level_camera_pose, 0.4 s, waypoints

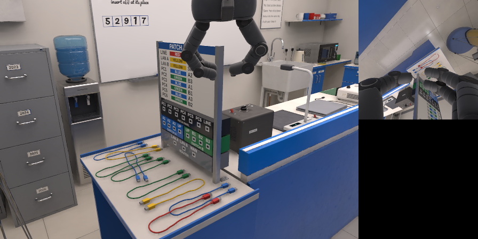R 86 101 541, 6 97 25, -99 3 13, 24, tips 0 -24 158, 15 22 160, -15 22 160. Base. Camera 1464, -1 34 94, 100 2 0
R521525385506597525401503513024t500500500i500500500m500500500 B500500500

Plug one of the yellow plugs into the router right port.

R511534396505591541405517474023
